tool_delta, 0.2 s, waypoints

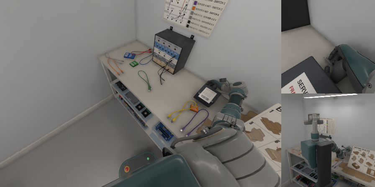R 517 635 494, -46 88 14, 31 0 95, 11, tips 17 29 106, 17 67 108, 6 43 74, -10 40 66, -21 39 60. Base. Camera 633, 0 82 58, 100 0 0

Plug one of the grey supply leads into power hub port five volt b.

R498498505500500500502t500498501i499500500m500500499r500500499l500500500 B500500500
